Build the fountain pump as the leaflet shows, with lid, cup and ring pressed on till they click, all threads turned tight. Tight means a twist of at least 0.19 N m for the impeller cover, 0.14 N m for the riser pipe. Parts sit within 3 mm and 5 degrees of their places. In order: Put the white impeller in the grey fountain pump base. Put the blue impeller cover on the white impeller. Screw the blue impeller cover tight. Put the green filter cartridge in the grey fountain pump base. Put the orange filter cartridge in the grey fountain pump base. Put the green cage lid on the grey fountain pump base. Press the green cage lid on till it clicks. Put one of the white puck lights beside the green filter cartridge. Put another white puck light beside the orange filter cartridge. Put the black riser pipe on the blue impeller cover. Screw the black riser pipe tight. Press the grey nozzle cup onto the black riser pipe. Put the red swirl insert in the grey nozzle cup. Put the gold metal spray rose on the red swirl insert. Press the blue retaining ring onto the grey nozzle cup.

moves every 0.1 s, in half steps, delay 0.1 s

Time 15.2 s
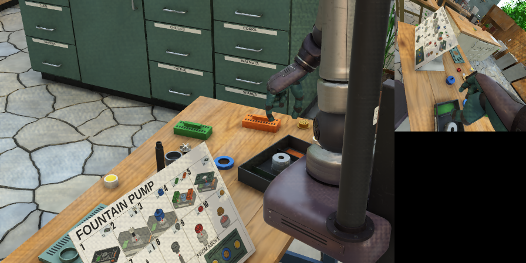C530 R545687597500600500401500486029t515517624i515577625m506543574r490540566l478539560e568571544

R391518584499524502500
R391522584501524502500
R394526583502526501500e458526563
R394530581502526501500
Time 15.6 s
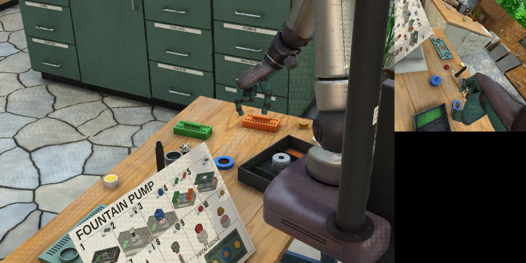C530 R526691611500600499400500500029t515517624i515577625m506543574r490540566l478539560e563574554

R394534581502526501500
R396538581502524501500
R397542579502524501500
R399550578502526501500
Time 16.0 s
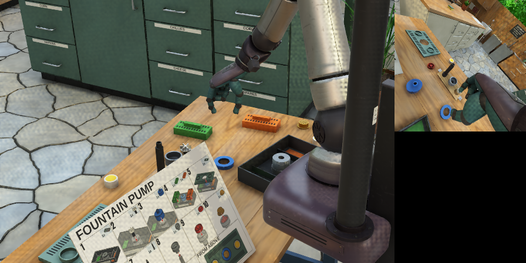C530 R508697625501600499401501515029t515517624i515577625m506543574r490540566l478539560e555580565

R402556576502526501500
R407568574502526501500
R415578568501524502500e437574563
R428588557502524501500
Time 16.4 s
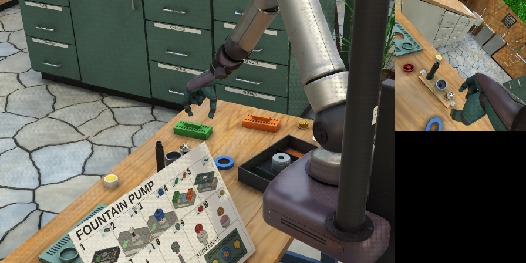C530 R491707637501600499404501529029t515517624i515577625m506543574r490540566l478539560e545589576

R443592547502522501500
R462582531
R481564517502508501500
R494538507
